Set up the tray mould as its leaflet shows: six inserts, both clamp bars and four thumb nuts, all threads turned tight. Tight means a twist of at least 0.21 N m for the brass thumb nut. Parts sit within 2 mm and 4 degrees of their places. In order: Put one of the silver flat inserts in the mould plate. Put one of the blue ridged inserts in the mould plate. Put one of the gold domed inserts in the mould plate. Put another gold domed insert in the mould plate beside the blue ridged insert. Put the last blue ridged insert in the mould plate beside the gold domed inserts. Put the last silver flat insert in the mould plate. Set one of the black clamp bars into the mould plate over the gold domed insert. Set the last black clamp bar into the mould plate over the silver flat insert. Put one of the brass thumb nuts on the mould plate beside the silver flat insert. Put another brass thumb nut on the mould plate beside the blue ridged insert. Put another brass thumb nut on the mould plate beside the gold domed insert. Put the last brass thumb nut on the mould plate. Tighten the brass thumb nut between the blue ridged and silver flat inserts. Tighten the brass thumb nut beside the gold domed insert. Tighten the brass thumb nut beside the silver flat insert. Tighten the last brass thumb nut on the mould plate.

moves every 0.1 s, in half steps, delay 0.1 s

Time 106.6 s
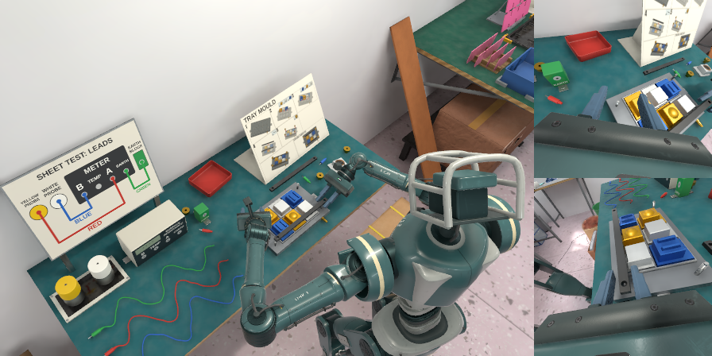C550 R563823490435548441433500574028e665804488 L496805468492557582600500510054e503762349

hold
hold
hold
hold
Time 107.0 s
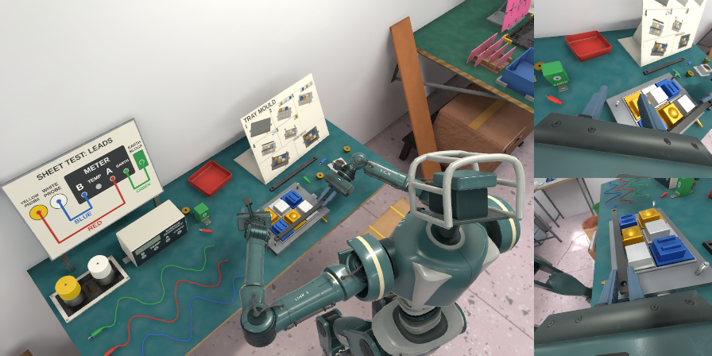C550 R563823490435548441432500574016e665804488 L496805468492557582600500510054e503762349

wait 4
R495498497498500502500
R493496493
R490496490496498503500
R490496490498498502500
hold
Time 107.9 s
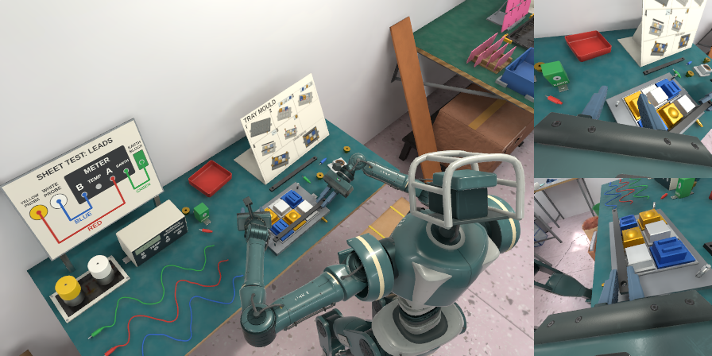C550 R562823489435548440432500574016e664804487 L496805468492557582600500510054e503762349

R498500498502500500500
R500504500504500497500
R502506500503500495500
R502508502502502498500
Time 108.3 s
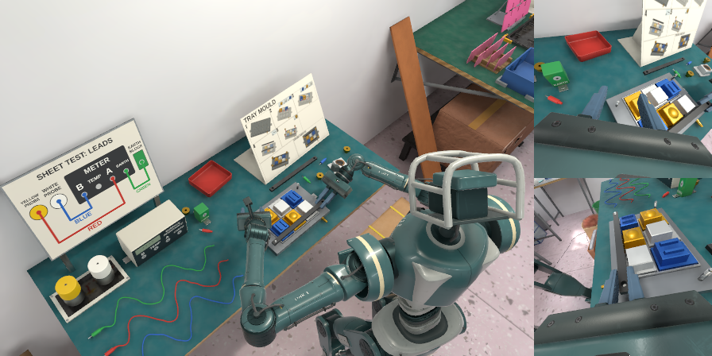C550 R561824488436550441432499573015e663804488 L496805468492557582600500510054e503762349

R502510502502502500500
R502510502
R500512502502498498500
R500514502
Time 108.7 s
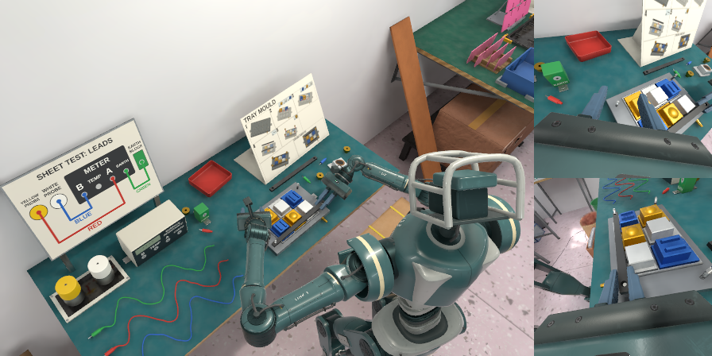C550 R561825488436551442432499574016e663804487 L496805468492557582600500510054e503762349

R502514502502498498500
R502512500
R502510500502500498500
R502510500502502498500
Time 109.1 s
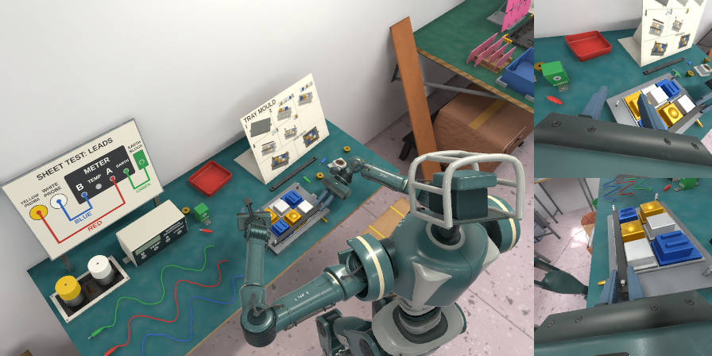C550 R561828488437551441432500573016e663805487 L496805468492557582600500510054e503762349

R500508500
hold
R500502500
R500502500500500500500
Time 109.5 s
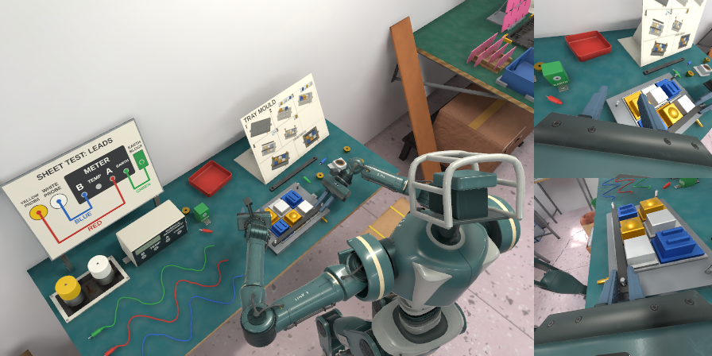C550 R561829488437551442432500574016e663805486 L496805468492557582600500510054e503762349

hold
hold
R500502500500500500510
R500502500500500500508
hold
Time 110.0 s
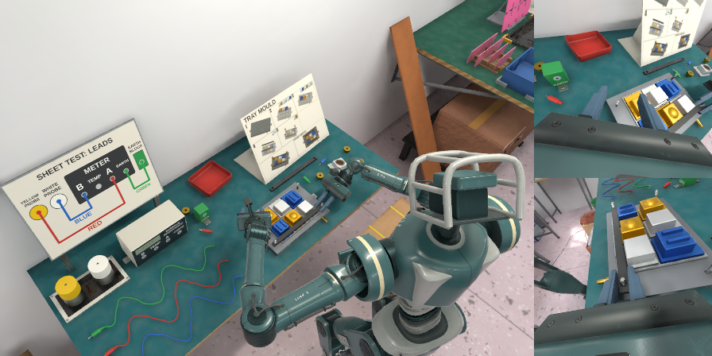C550 R561830488437551442432500574022e663805486 L496805468492557582600500510054e503762349

hold
R500494500
R500474500
R501456504
R505444519504500497500
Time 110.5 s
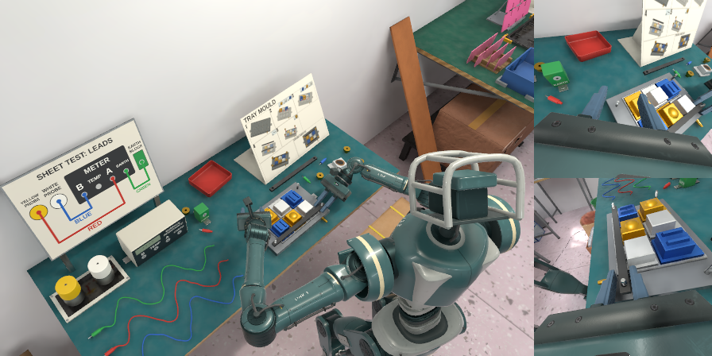C550 R561828488437551442432500574024e663805487 L496805468492557582600500510054e503762349

R512446534505500495500
R518464544507498493500
R520486543507498493500
R513496526503500495500
